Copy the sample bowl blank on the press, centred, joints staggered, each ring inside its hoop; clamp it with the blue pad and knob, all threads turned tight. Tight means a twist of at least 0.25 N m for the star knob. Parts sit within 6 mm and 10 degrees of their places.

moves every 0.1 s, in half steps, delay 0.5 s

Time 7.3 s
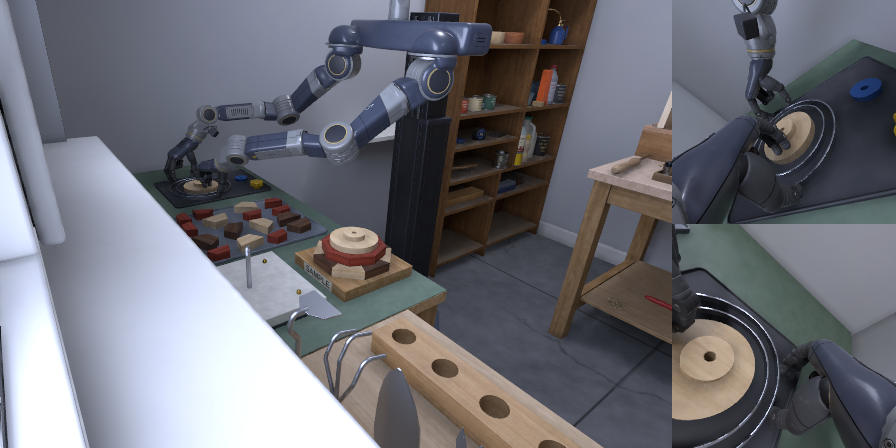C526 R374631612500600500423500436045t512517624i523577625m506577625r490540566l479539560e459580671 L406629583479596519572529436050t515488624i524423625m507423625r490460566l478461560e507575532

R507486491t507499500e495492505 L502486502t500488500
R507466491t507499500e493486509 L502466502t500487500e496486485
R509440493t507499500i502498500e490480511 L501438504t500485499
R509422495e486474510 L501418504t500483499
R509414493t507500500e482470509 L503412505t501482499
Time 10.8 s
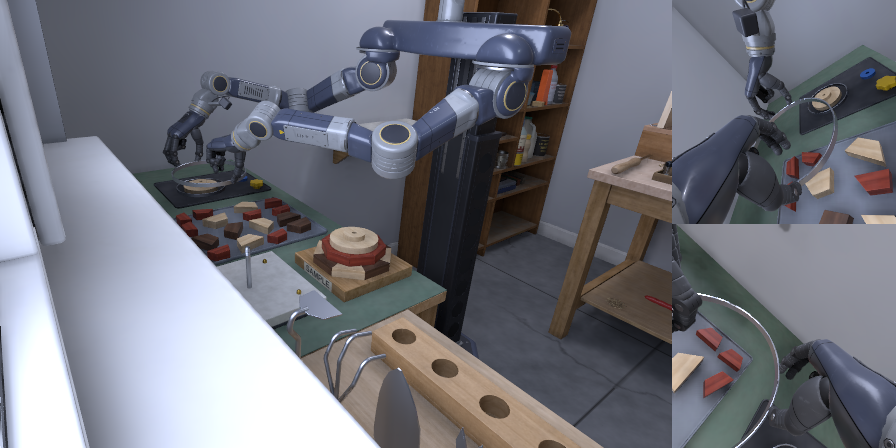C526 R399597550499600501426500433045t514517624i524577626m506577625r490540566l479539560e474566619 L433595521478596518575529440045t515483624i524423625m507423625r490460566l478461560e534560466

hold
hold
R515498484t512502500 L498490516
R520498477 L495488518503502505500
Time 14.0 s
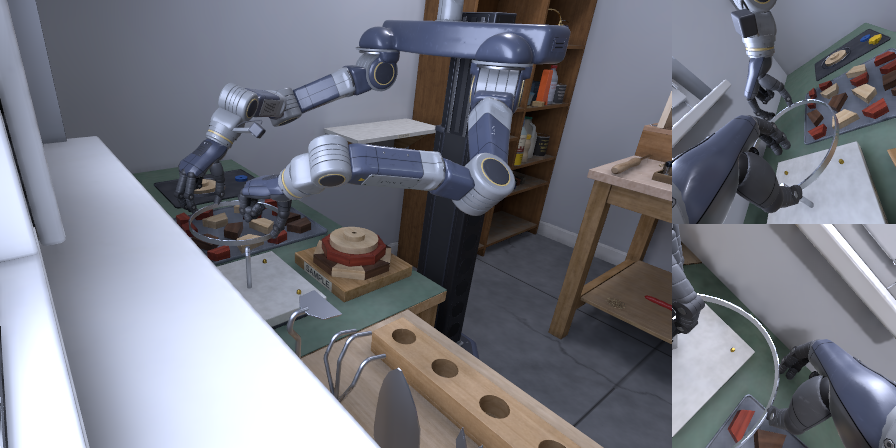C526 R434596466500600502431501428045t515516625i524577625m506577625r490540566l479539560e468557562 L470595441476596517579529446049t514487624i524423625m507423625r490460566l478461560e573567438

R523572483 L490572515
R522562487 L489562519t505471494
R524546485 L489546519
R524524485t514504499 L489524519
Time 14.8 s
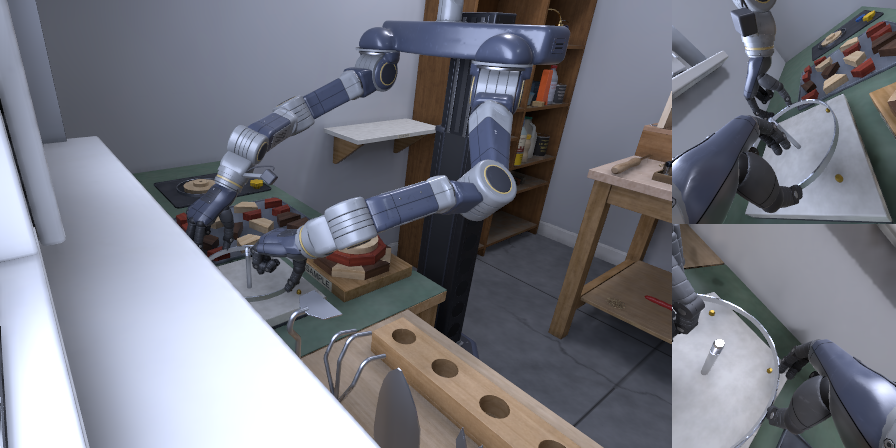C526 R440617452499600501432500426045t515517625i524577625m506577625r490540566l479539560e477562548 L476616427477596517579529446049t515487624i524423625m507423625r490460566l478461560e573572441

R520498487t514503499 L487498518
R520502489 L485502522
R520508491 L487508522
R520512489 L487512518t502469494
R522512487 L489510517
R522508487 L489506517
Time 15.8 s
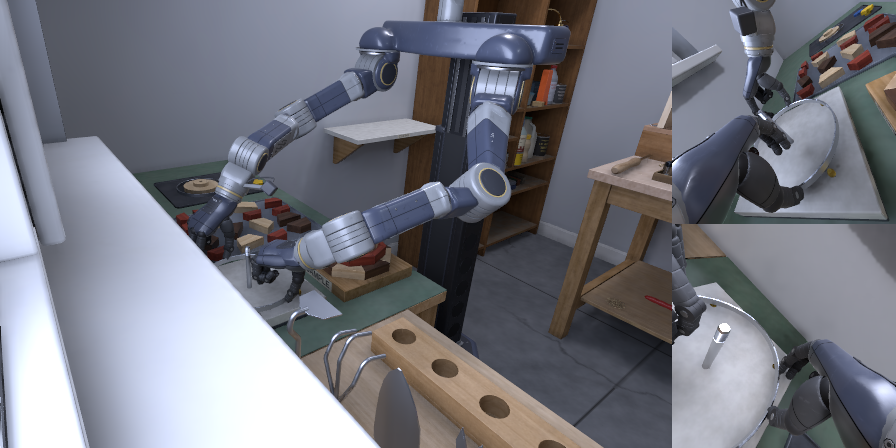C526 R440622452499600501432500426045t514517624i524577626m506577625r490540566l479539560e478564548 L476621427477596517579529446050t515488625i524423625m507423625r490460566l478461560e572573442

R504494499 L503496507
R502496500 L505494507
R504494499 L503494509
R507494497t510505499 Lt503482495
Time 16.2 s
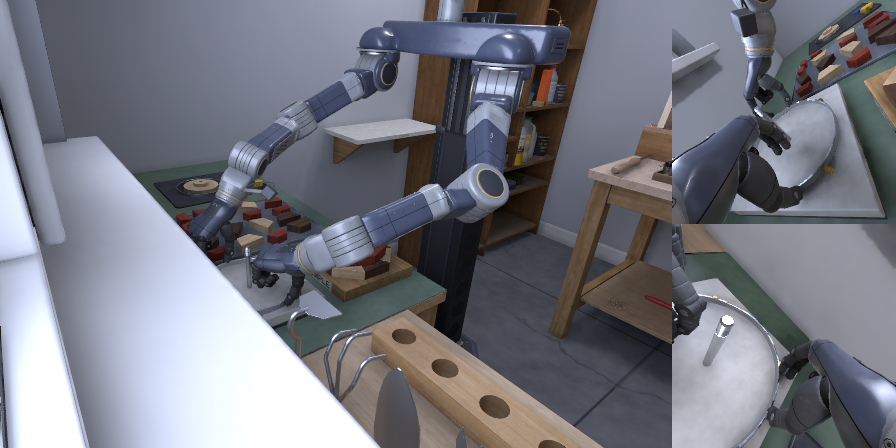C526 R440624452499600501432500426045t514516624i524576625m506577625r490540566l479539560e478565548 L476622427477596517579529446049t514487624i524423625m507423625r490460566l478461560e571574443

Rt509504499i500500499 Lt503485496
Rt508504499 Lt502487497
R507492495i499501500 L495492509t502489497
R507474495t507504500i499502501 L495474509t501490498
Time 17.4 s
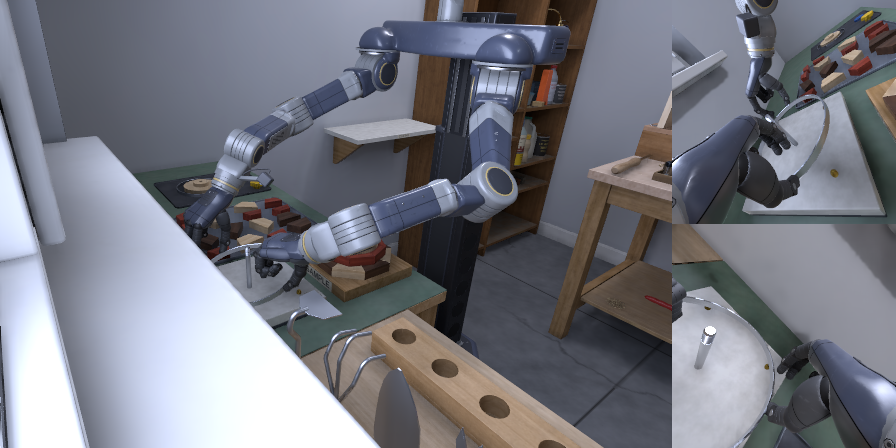C526 R437612455500600500433500426042t519520624i524576626m506577625r490540566l479539560e473560553 L478610427476595518579530446036t516474623i524423625m507423625r490460566l478461560e576570439

L567466554498446488500
L572464559498444488500
L574464562500444486500e549486499
L572466559502444486500e527482494
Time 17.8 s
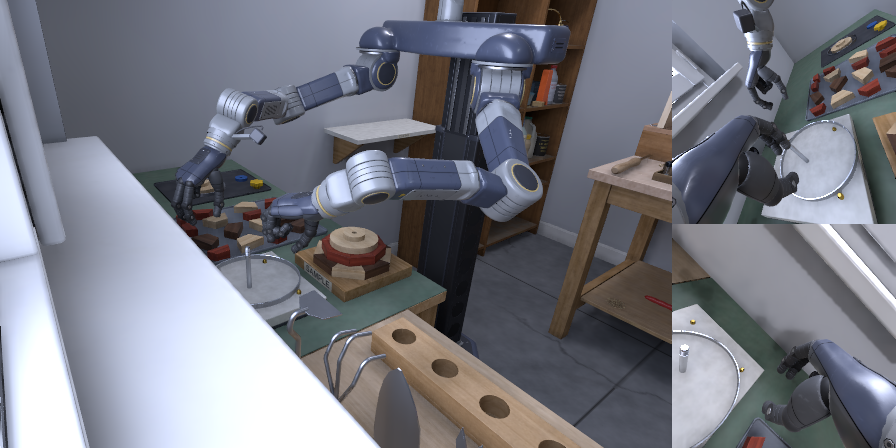C526 R434594460500600499433500426043t520519624i524577625m506577625r490540566l479539560e469554557 L484596432477597512587526459037t516475623i524423625m507423625r490460566l478461560e591571437

L573468555502444484500e508480489
L571468555504444484500e486474484
L569466555506446485500e469468479
L560472545506454487500e461470480
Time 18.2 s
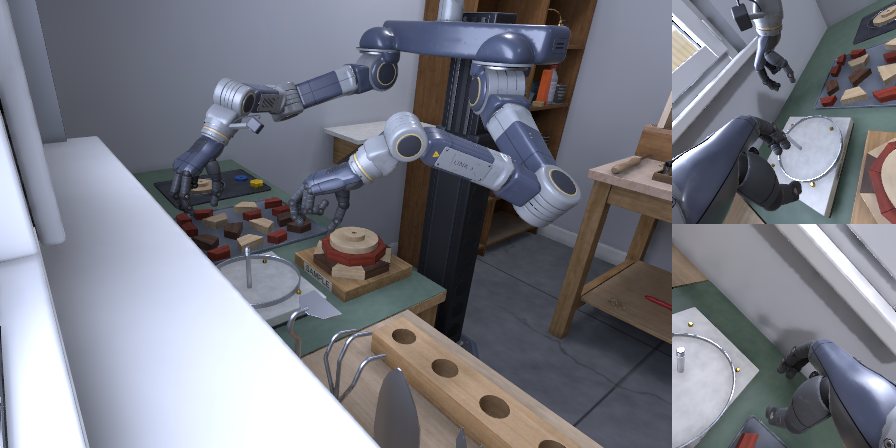C526 R433592461501600499433500426045t516517624i524577625m506577625r490540566l479539560e468553557 L499589443483599501599517497045t515483624i524423625m507423625r490460566l478461560e607571438

L546480533504466488500e460474482
L525488520501482492500
L509494509501494496500
hold
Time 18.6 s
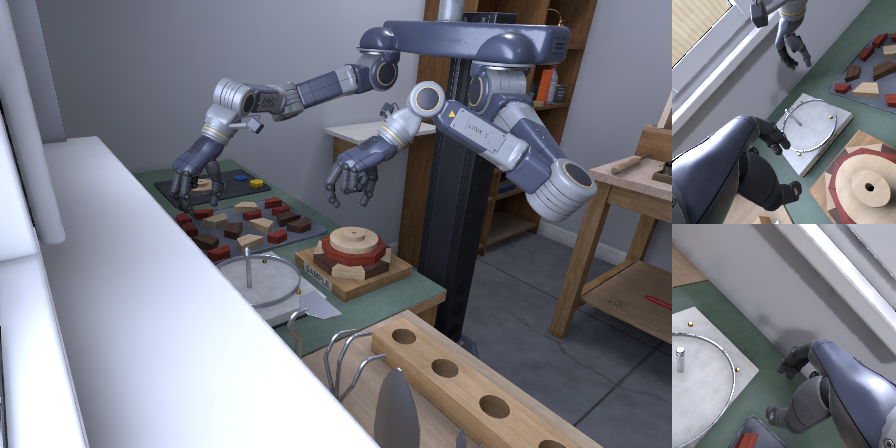C526 R433592461501600499433500426045t516517624i524577625m506577625r490540566l479539560e468553557 L515582455493600499592507538045t515483624i524423625m507423625r490460566l478461560e606567435

hold
hold
hold
R499498504 L499502506
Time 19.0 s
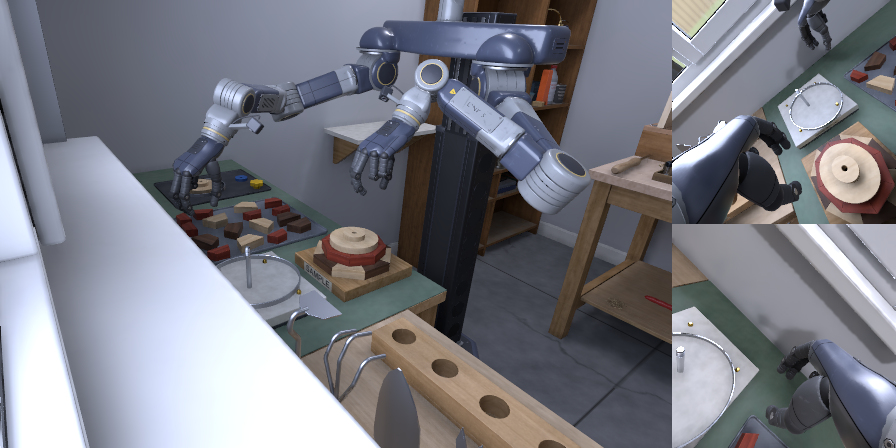C526 R433592461501600499433500426045t516517624i524577625m506577625r490540566l479539560e468553557 L523578461498600500582501557045t515483624i524423625m507423625r490460566l478461560e601563433

R499500504
hold
hold
R501498504
hold
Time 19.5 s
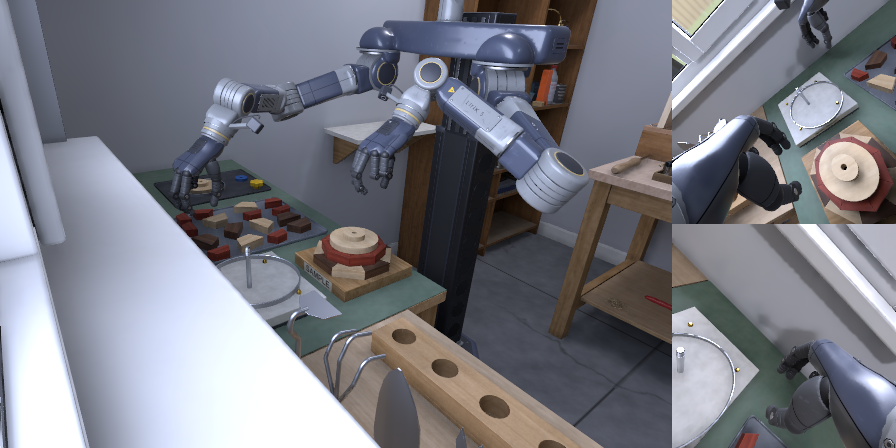C526 R433592461501600499433500426045t516517624i524577625m506577625r490540566l479539560e468553557 L523578461499600500582501557045t515483624i524423625m507423625r490460566l478461560e601563433

R504504503 L488506496500510502500
R508512503498502500500 L474518486497522504500
R512516502498504500500 L457530475495536507500
R512518504500504500500 L444540467494548511500
R514524502500504500500 L437546462496554512500
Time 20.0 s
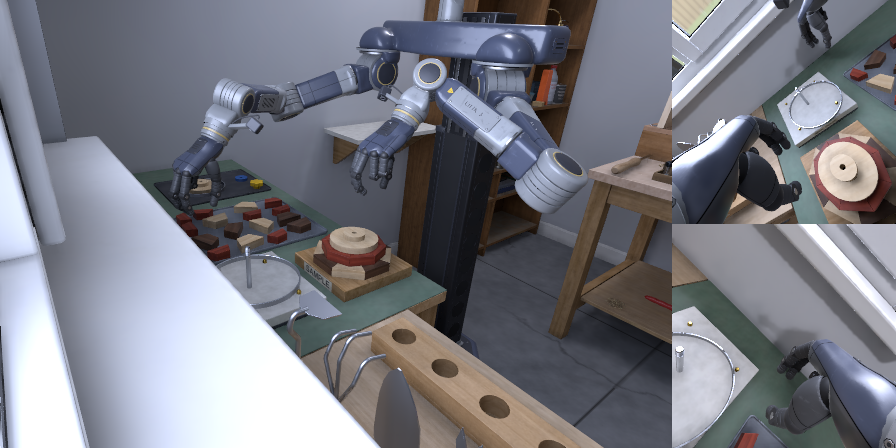C526 R433592461501600499433500426045t516517624i524577625m506577625r490540566l479539560e468554557 L523579461499600500582501557045t515483624i524423625m507423625r490460566l478461560e600563433

R518534503500506500500 L435546460498556514500e516518513
R522540503500508500500 L433546460498558514500
R519540505500508500500 L434546458498556516500
R518536505500506500500 L434546458502556516500
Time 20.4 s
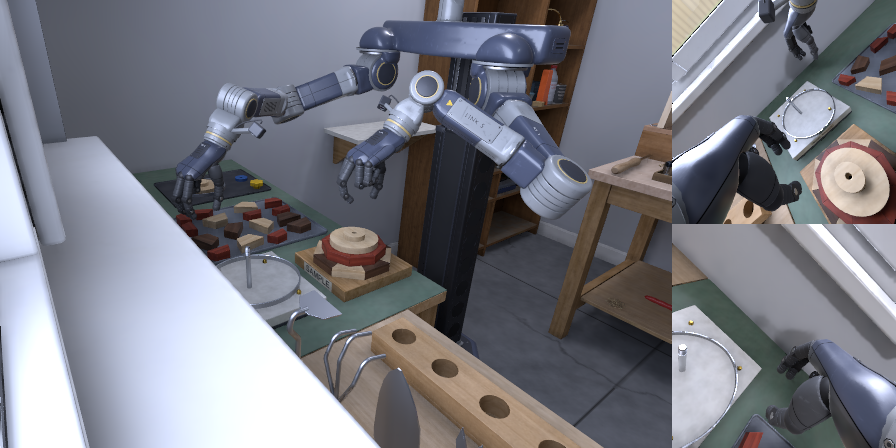C526 R435596461501600499431500427045t516517624i524577625m506577625r490540566l479539560e469556558 L514585456494600498594506534045t515483624i524423625m507423625r490460566l478461560e606569437

R518534503500506500500 L434546458504556515500
R516534502500506500500 L435544460504554515500
R514530504500506500500e506510499 L439542463502550512500
R512526504e504506499 L446538468502546510500
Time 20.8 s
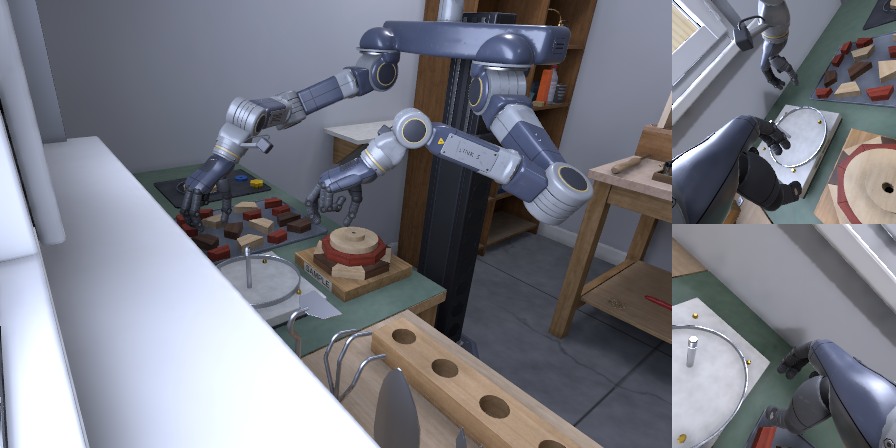C526 R439604462501600499427500431045t516517624i524577625m506577625r490540566l479539560e470561559 L499595447486599501599515492045t515483624i524423625m507423625r490460566l478461560e606572438

R506520503 L454534473502542510500
R504518503 L464532481503534509500
R504516503 L479536489501518504500
R503514505 L492536497
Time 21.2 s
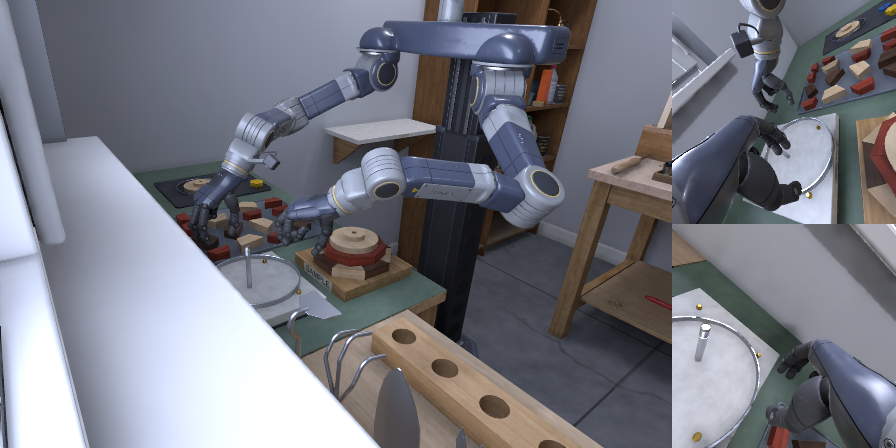C526 R442612462501600499424500435045t516517624i524577625m506577625r490540566l479539560e472564559 L485606437479597512586524455045t515483624i524423625m507423625r490460566l478461560e590572438

R501506504 L500520500
L502504500
hold
hold
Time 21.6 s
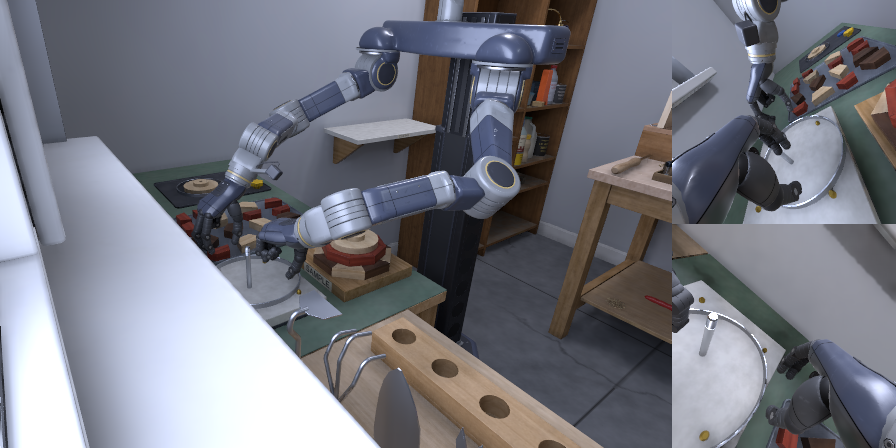C526 R443616462501600499424500435045t516517624i524577625m506577625r490540566l479539560e473566559 L476613433478595520571530437045t515483624i524423625m507423625r490460566l478461560e572569440

hold
hold
hold
L502496500
hold
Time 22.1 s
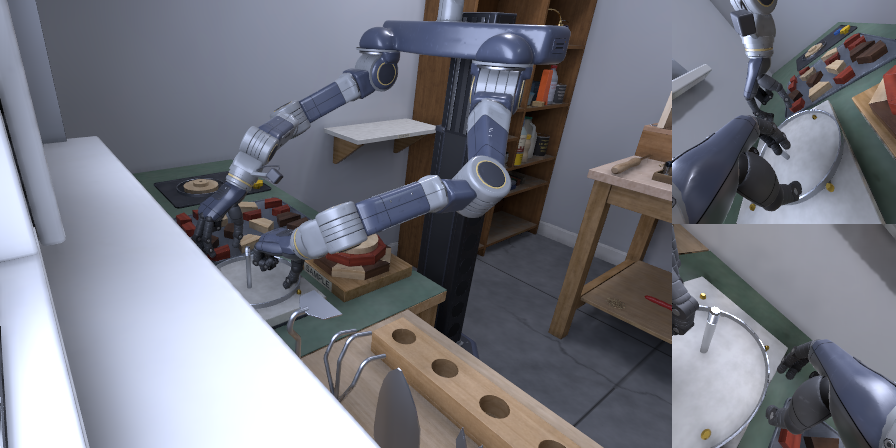C526 R443617462501600499424500435045t516517624i524577625m506577625r490540566l479539560e473566559 L476616432478595520571530437045t515483624i524423625m507423625r490460566l478461560e571570440

hold
R495512503502502502500 L505508495
R490524502 L508516487
R491528503 L507522491
R497526504 L504524501
R502522502 L501520504
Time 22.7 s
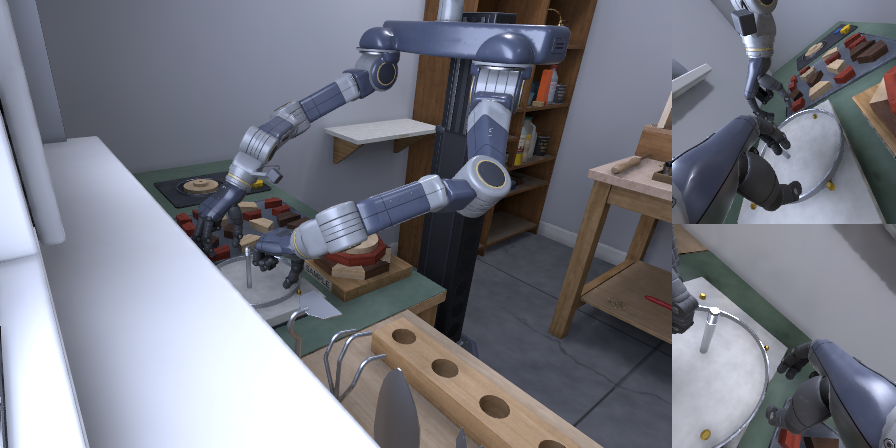C526 R443617462501600499424500435045t516517624i524577625m506577625r490540566l479539560e473566559 L476616432478595520571530437045t515483624i524423625m507423625r490460566l478461560e571569440

R504514503 L501512504
R507506497 L497506508
R511502494 L492500511
R516502490 L490500513
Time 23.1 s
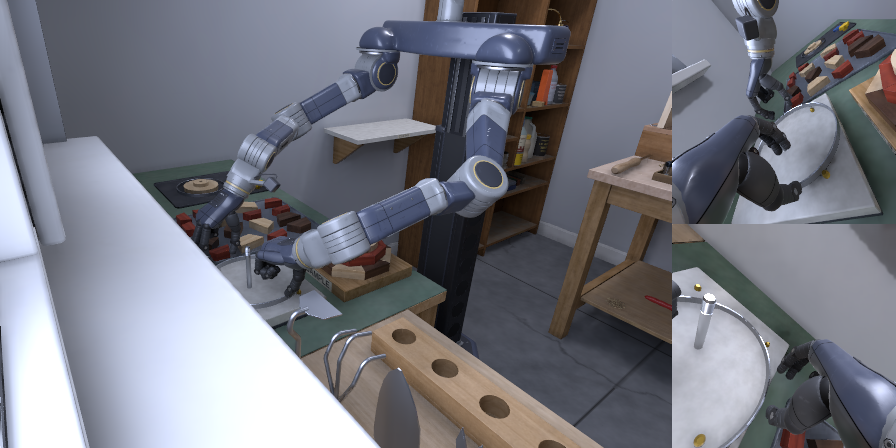C526 R441623462500600500424500436045t516517624i524577625m506577625r490540566l479539560e474568558 L477621430478595520571530437045t515483624i524423625m507423625r490460566l478461560e569570441

R516502490 L490500513
L492502511
R511502496500500498500 L495502507500500500500t500494500
Rt505499500 Lt500492500
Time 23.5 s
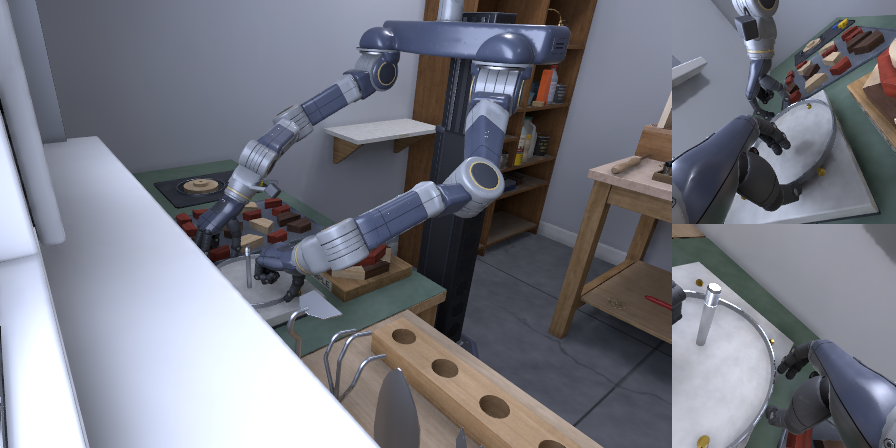C526 R442625461500600500423499436045t515517624i524577625m506577625r490540566l479539560e475569557 L476623431478596519572530437046t515484624i524423625m507423625r490460566l478461560e568571442

Lt499490500
R509500495t506499500 L499500506t499489500
R509488495t507499500i502500500 L499488506t499488500
R509474493 L497476504t499488499
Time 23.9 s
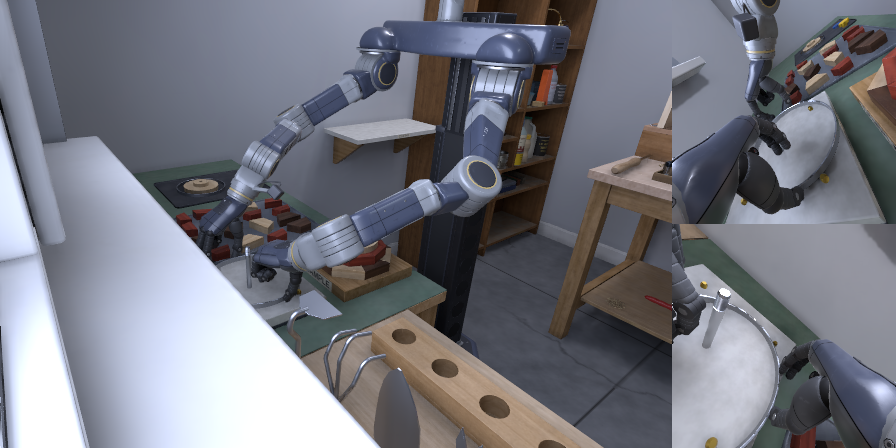C526 R443625461499600500423499436044t512517624i523577625m506577625r490540566l479539560e476569556 L475622432479596519572529437051t515489624i524423625m507423625r490460566l478461560e567570442

R508468485t507499501 L494470497t500486499
R506474477t507499501 L494474489t501485499
R504484470 L492484483t501484499
R504492470t508500500 L492492485t502483498
R507496479 L493494495t502483498
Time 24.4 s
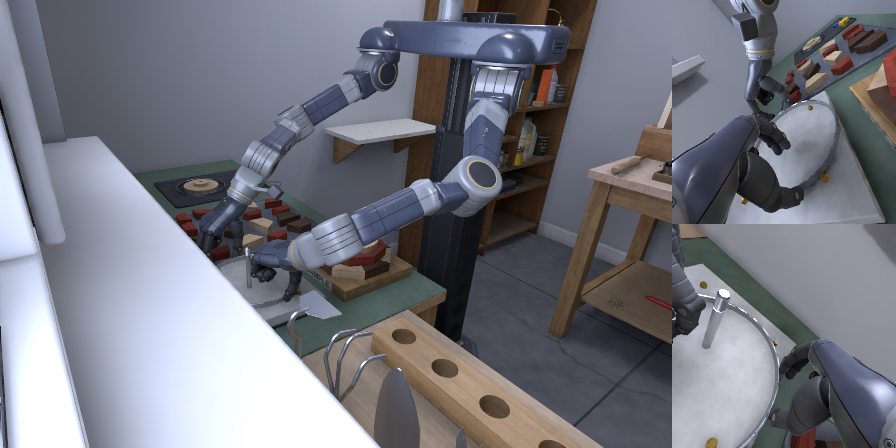C526 R443624460500600501423500436045t513517624i524577625m506577625r490540566l479539560e475568556 L475621431479596519572528437051t514489625i524423625m507423625r490460566l478461560e568570442

Lt502482498
Lt503482498
Rt508500500 Lt503481497
Rt509500500 L497494510
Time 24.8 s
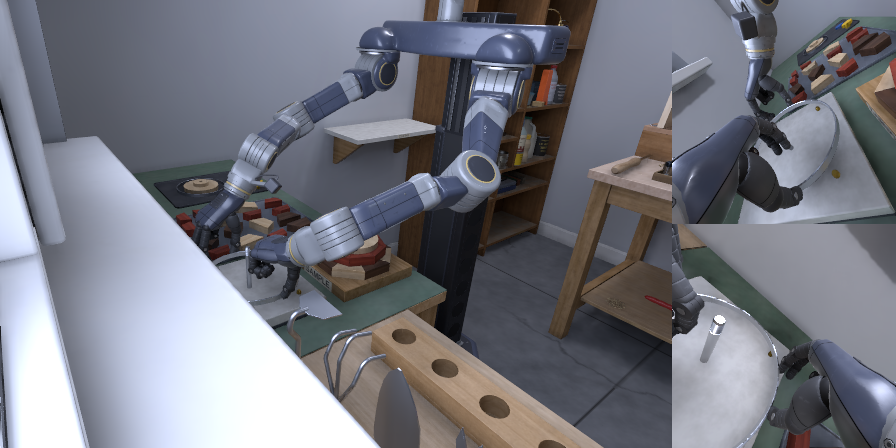C526 R442620456500600501423500436045t514516625i524577625m506577625r490540566l479539560e477565550 L475618427479596519572528437050t514488625i524423625m507423625r490460566l478461560e564566441

Lt503480497
R511498494 L494496511
R511502494i500500501 L494502513t503481497
R513506496t510500500e503496492 L496506514
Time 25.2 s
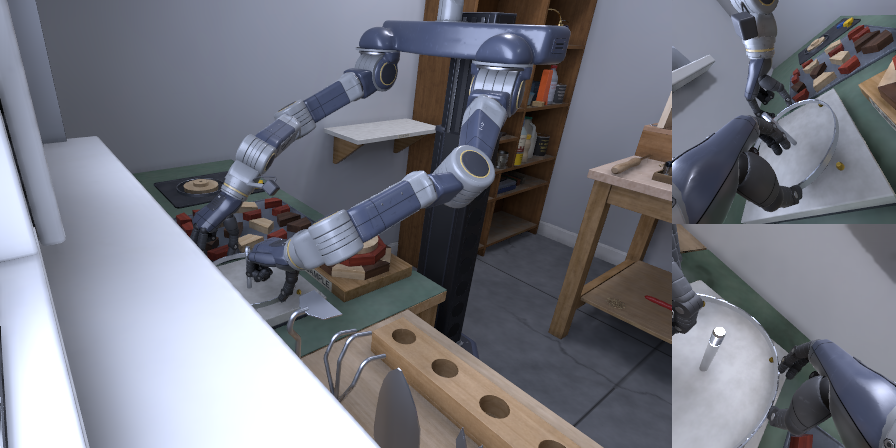C526 R441620455500600501423500436045t514517624i524577625m506577625r490540566l479539560e477564550 L474618425479596519572528437049t514487625i524423625m507423625r490460566l478461560e563565441

R513508494 L496510514t503480497
R511508494t510500501 L496510514
R513508494t511500501i501500499 L496506514
R513504492 L494502511
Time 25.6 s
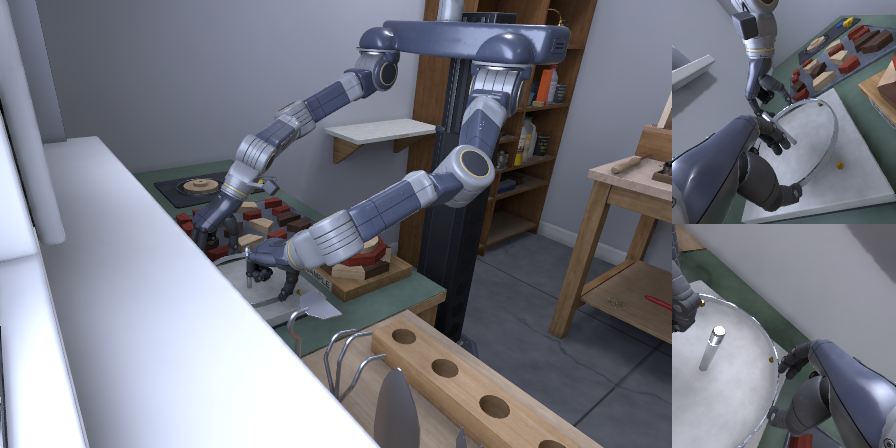C526 R441620455500600501423500436045t514517624i524577625m506577625r490540566l479539560e477565550 L474618425479596519572528437047t515485624i524423625m507423625r490460566l478461560e562565442

R513502492 L494502511
R511500494 L496500512t503481497
R506498499t511501500 L500496510
R504496503t512501499 L503494507t502481497
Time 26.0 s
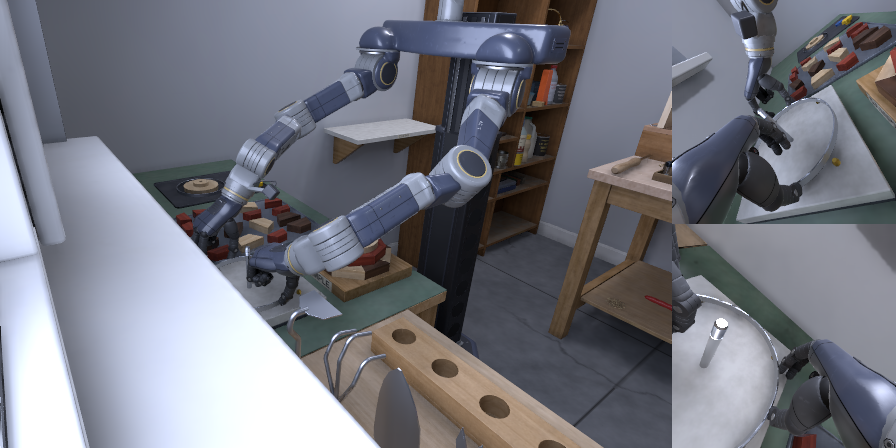C526 R441623455500600501423500436045t514516624i524577626m506577625r490540566l479539560e477565550 L475621425479596519572528437046t515484624i524423625m507423625r490460566l478461560e562566442

R499496504 L506494503
R497496506t510501499i499500500 L506494501
R495496509 L506496501t502488497
R495498507t505502500 L506496501t501492498
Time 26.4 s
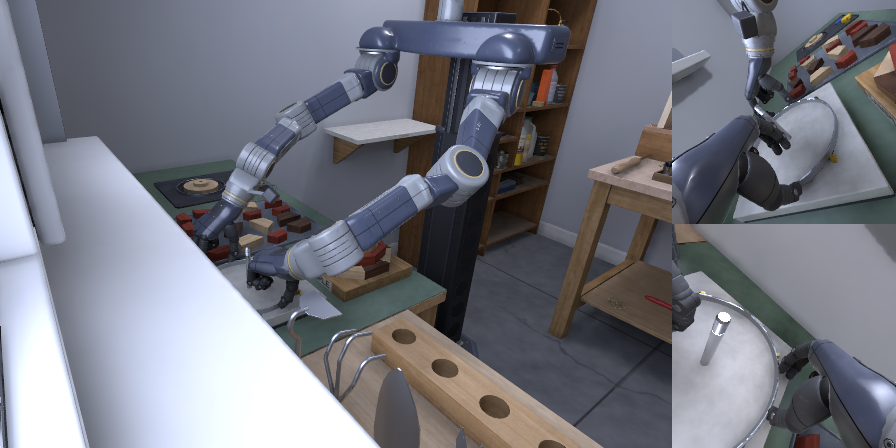C526 R441624455500600501423500436045t514516625i524577625m506577625r490540566l479539560e478565550 L475623425479596519572528437045t515483624i524423625m507423625r490460566l478461560e561566443

R497498504t502502500 Lt501495499
Rt500502500 Lt500498500
Rt498502500 Lt500501500
Rt497501500 L501496504t499503500
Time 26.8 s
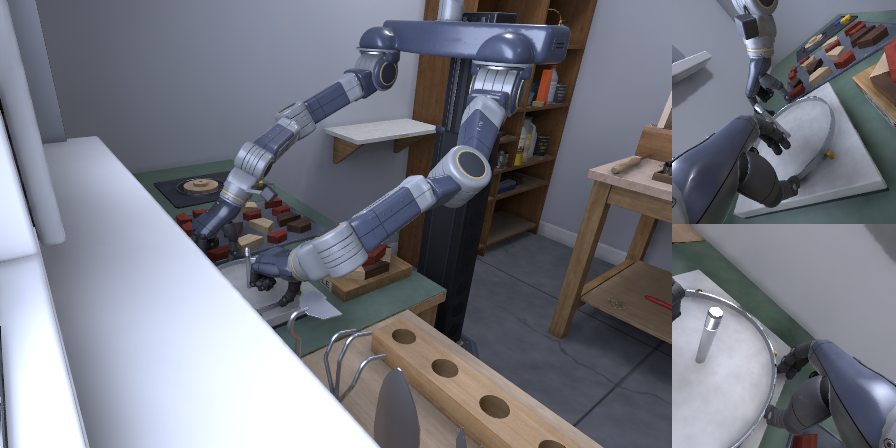C526 R440624457500600500424500436046t520516624i524577625m506577625r490540566l479539560e477566551 L476622424479596519572529437036t516474624i524423625m507423625r490460566l478461560e562566442

R499498506t496497500i500503500m500504500 L504496503t499508500i500497500m500497500
R495498509t496496500 L508496499t499510501
R492498513t496496500 L513498496t499510501m500497500
R492498513 L513498494t500507501
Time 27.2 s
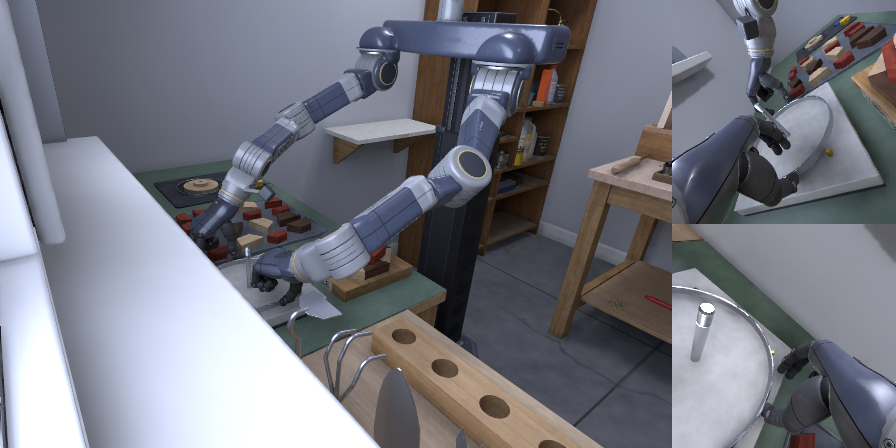C526 R439624457500600500423500436045t522517624i523577625m506577625r490540566l479539560e477566551 L477622423478596519572529437035t516473623i524423625m507423625r490460566l478461560e562566442

R492498511t498499500 L511498496
Lt500502500
L504498503
hold
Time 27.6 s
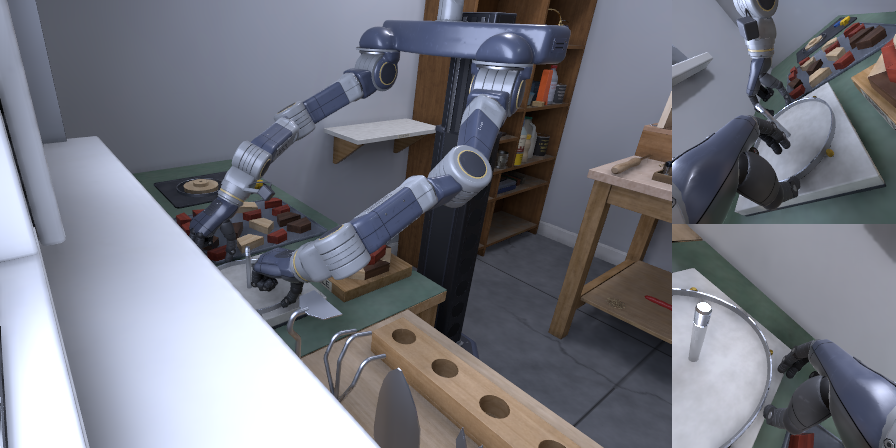C526 R438624458500600500423500436050t517515624i523579625m506580625r490540566l479539560e476566552 L477622423478596519572529437046t515481624i524421625m507421625r490460566l478461560e562566442

hold
hold
hold
L503496507
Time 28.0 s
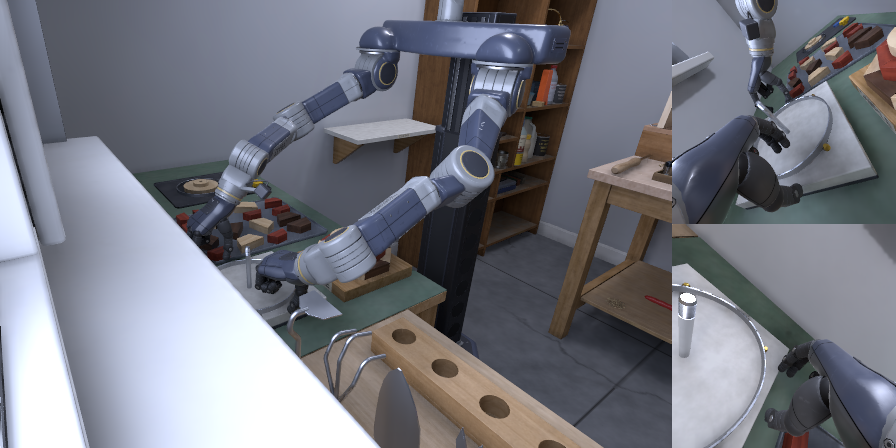C526 R437624459500600500423500436052t515513624i523580625m506581625r490540566l479539560e476566553 L479622422478596519572529437051t515486624i524420625m507420625r490460566l478461560e563565442

hold
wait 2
R501478504 L503478505e507490491
R499454506 L503454505
R494426515 L504426503
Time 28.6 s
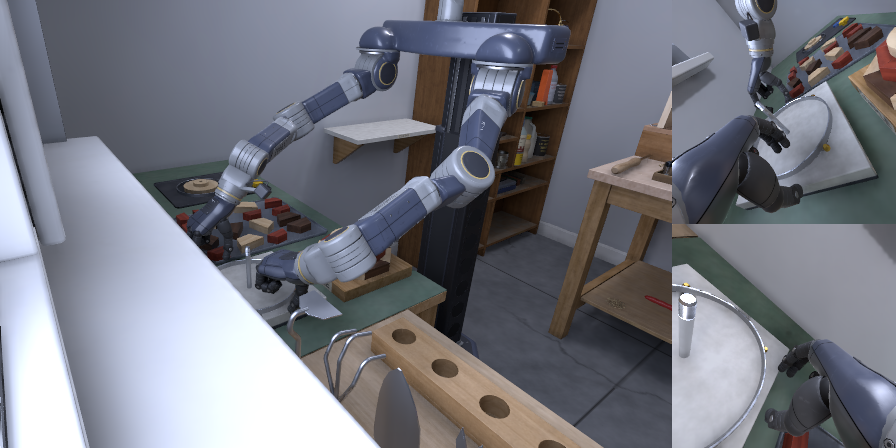C526 R437624459500600500423500436052t515513624i523580625m506581625r490540566l479539560e476566553 L479622422478596519572529437051t515486624i524420625m507420625r490460566l478461560e563566442

R486408524e473466520 L505408505
R481402532e470460524 L514408512500498500500
R481408534 L525424522500494498500
R484428526500500500500 L530446527499478496500e571508484
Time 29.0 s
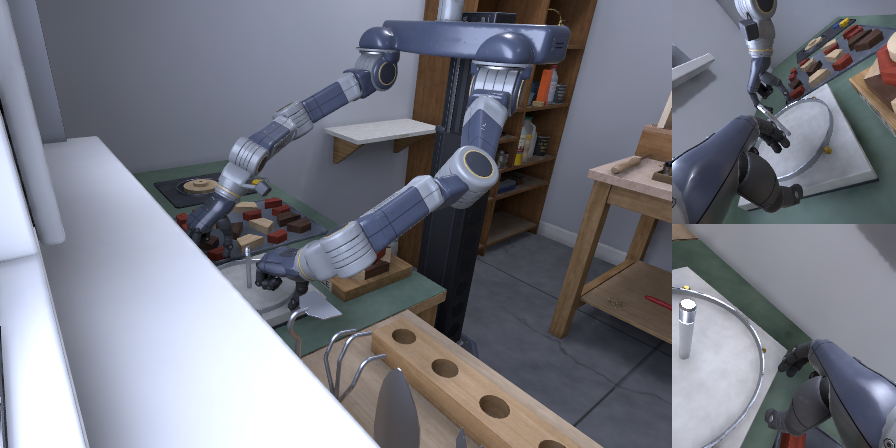C526 R437620459500600500423500436052t515513624i523580625m506581625r490540566l479539560e475565554 L479618422478596519572529437051t515486624i524420625m507420625r490460566l478461560e566565440

R489452519 L534466529495464493500e587516489
R496472512 L541472536495456491500e592518496
R499488506 L551472548497452491500e593512500
L558470555497450491500
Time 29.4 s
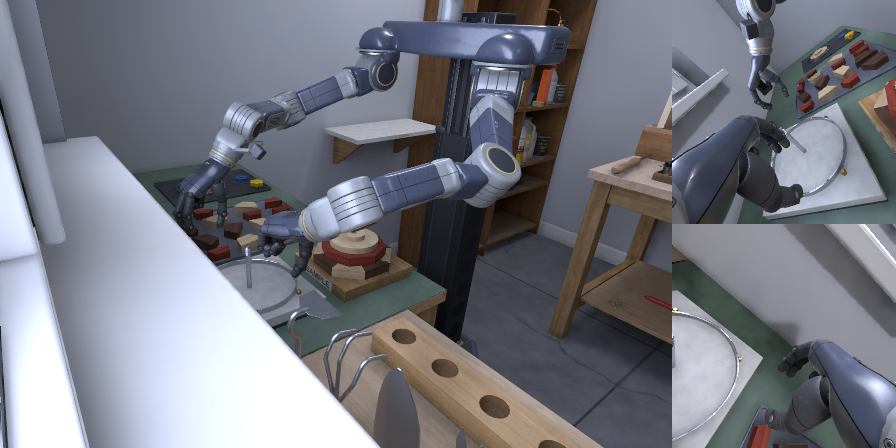C526 R433600465500600500423500436052t515513624i523580625m506581625r490540566l479539560e469558560 L482599424478596518573528438051t515486624i524420625m507420625r490460566l478461560e575563435

L560470560498448490500
L560468560500448488500
L562470558500448488500
L562470556502446488500
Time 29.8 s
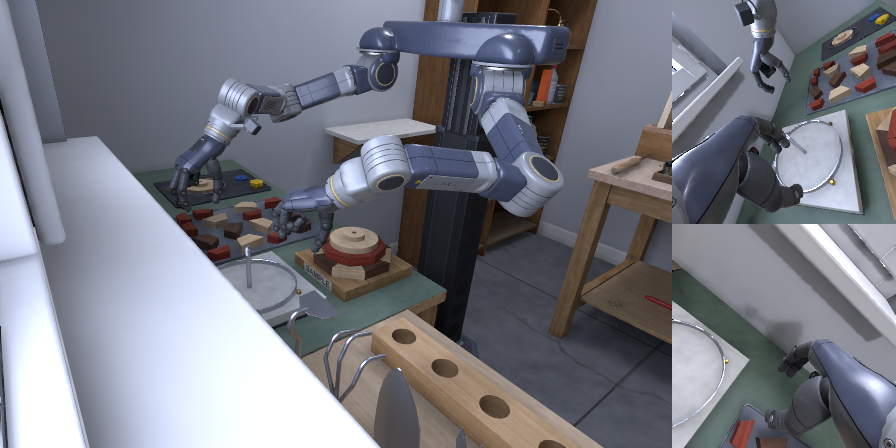C526 R431593467500600500423500436052t515513624i523580625m506581625r490540566l479539560e467555561 L491593431480598508591521464051t515486624i524420625m507420625r490460566l478461560e596566434

L561470554502446488500
L561470554504446486500e488464486
L560472556506446487500e475458480
L553474548506452489500
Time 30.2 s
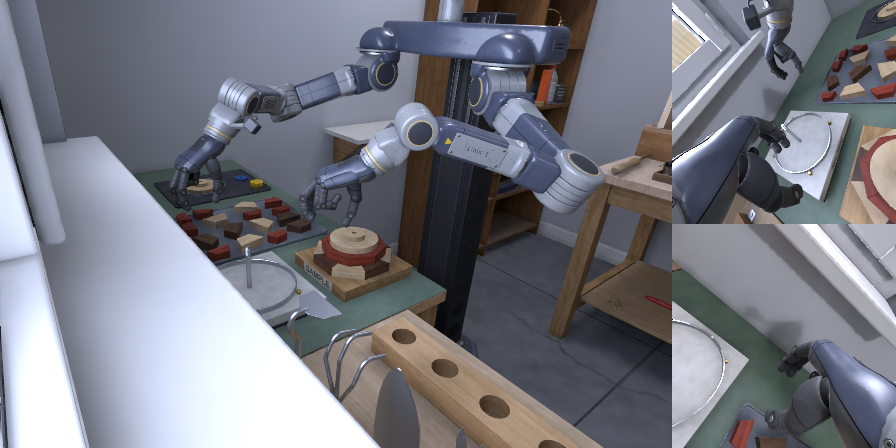C526 R431593467500600500423500436052t515513624i523580625m506581625r490540566l479539560e467555561 L504587443487599500599513501052t515486624i524420625m507420625r490460566l478461560e611562434

L541480536503464490500
L527486522503476492500
L512494512
hold
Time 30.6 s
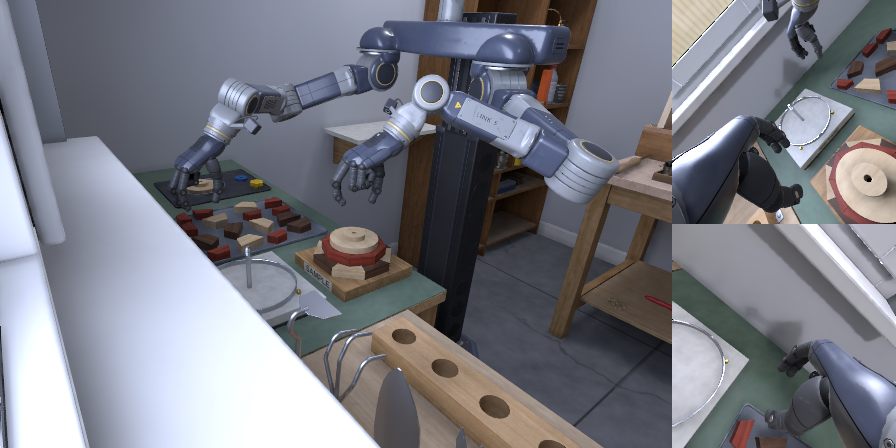C526 R431593467500600500423500436052t515513624i523580625m506581625r490540566l479539560e467555561 L518580454495600499591505541052t515486624i524420625m507420625r490460566l478461560e612556432

hold
hold
hold
hold
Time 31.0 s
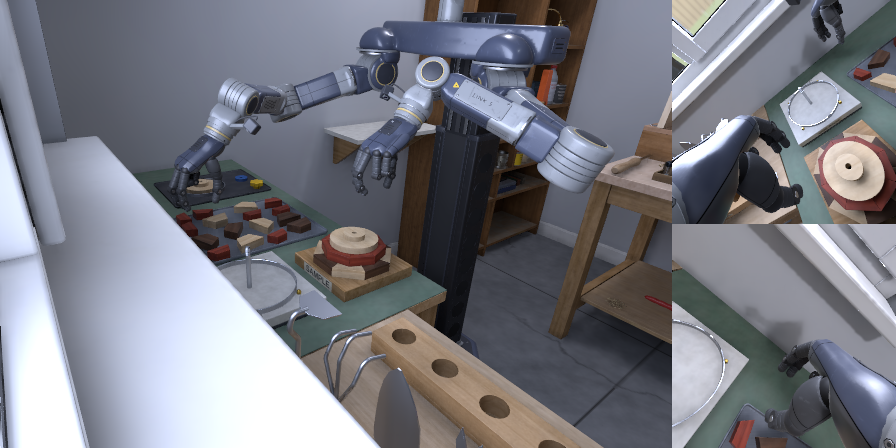C526 R431593467500600500423500436052t515513624i523580625m506581625r490540566l479539560e467555561 L524577459499600500581500558052t515486624i524420625m507420625r490460566l478461560e606552430

L500500502
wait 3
R511506520500488500500t500501500i500499500m500499500
R523512538500476500500
R534520560500462500500
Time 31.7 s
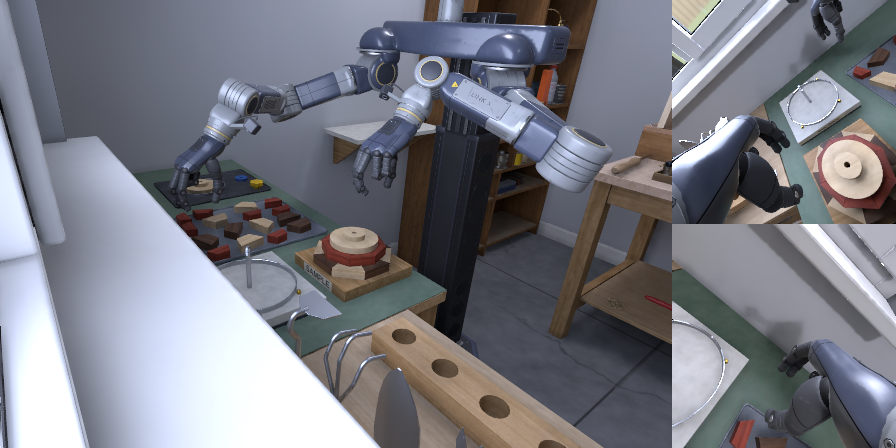C526 R431593467500600500423500436052t515513624i523580625m506581625r490540566l479539560e467555561 L524578459500600500582500558052t515486624i524420625m507420625r490460566l478461560e606552430

R545526576500450500500e496544592
R550532584500446500500e503544600
R550532584500444500500e512542593
R550532584500444498500e520538586
R550530584500444498500
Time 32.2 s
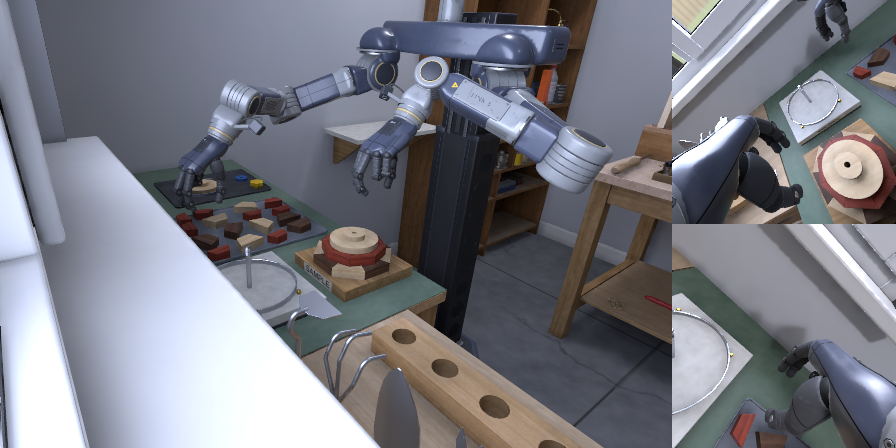C526 R434595472500600500432500427051t515514624i523579625m506580625r490540566l479539560e466560571 L524578459500600501582500558052t515486624i524420625m507420625r490460566l478461560e606552430

R550532584500444498500
R550532582502444498500
R552532583502442498500
R552532585500442498500e530518553
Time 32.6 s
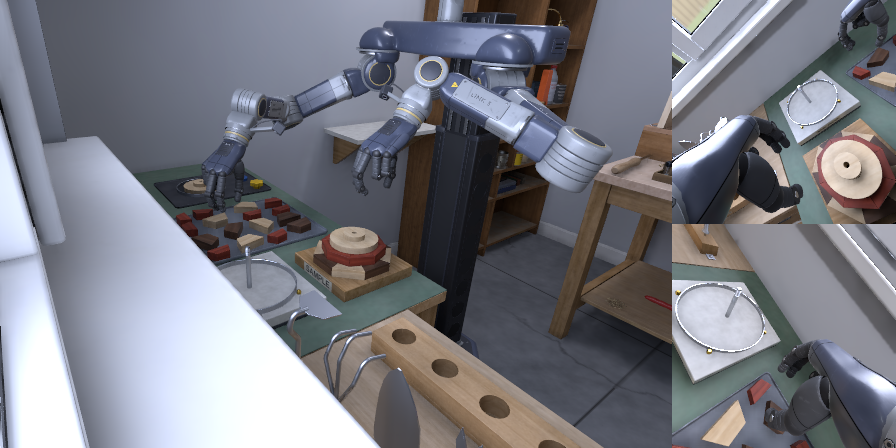C526 R445602490499600500466499406050t515514624i523579625m506580625r490540566l479539560e468570592 L524578459500600500582500558052t515486624i524420625m507420625r490460566l478461560e606552430

R550532584500444498500
R548532582502444500500
R545530576502446500500
R541528567502452498500
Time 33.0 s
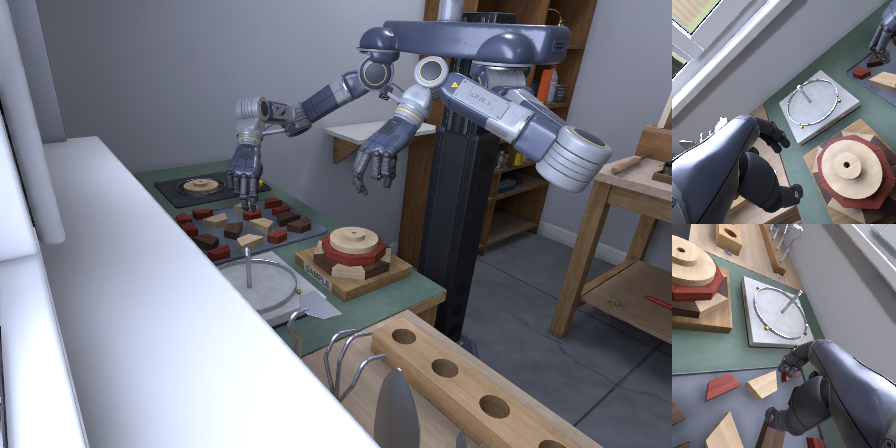C526 R455609508499600500508500400050t515514624i523579625m506580625r490540566l479539560e475577607 L524578459500600500582500558052t515486624i524420625m507420625r490460566l478461560e606552430

R528528545502470498500
R515528524502486498500e509502509
R506520511
hold
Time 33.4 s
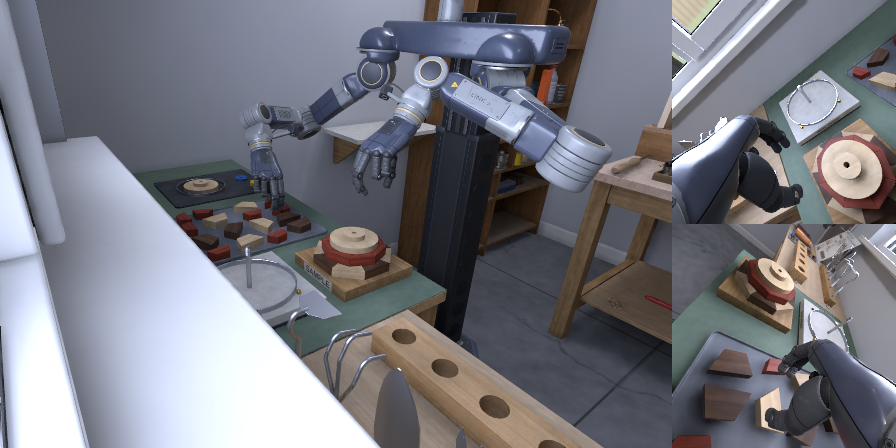C526 R466616526499600499548500412050t515514624i523579625m506580625r490540566l479539560e482580617 L524578459500600500582500558052t515486624i524420625m507420625r490460566l478461560e606552430

R502500502
hold
R502500502
R500512500
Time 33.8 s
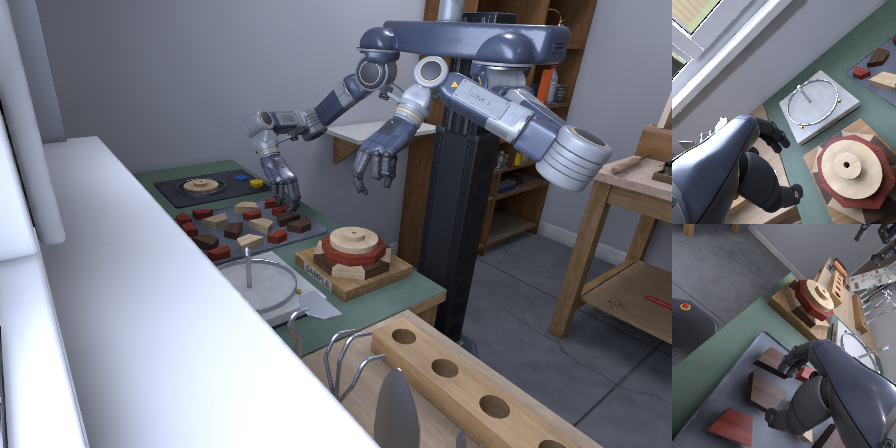C526 R471622534500600500564500423050t515514624i523579625m506580625r490540566l479539560e485581619 L524578459500600500582500558052t515486624i524420625m507420625r490460566l478461560e606552430

R500524498
R500528498500498500500
R502526498
R502516500
hold
